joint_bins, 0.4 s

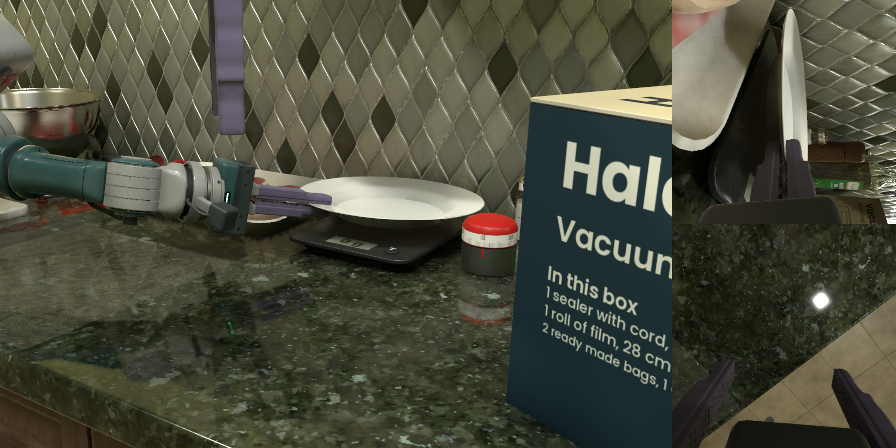R joints 87 35 -65 91 -92 114 -125, 367 -164 1130, 0 0 -100, 0 -100 0, 80. L joints 13 7 -35 82 117 48 -8, 496 151 963, 95 24 -20, 19 6 98, 3. Torso joints 649. Camera 330 -746 1214, 20 94 -29, 98 -20 1

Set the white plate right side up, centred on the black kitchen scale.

128 128 128 128 128 128 128 255 129 127 128 123 125 127 132 0 128
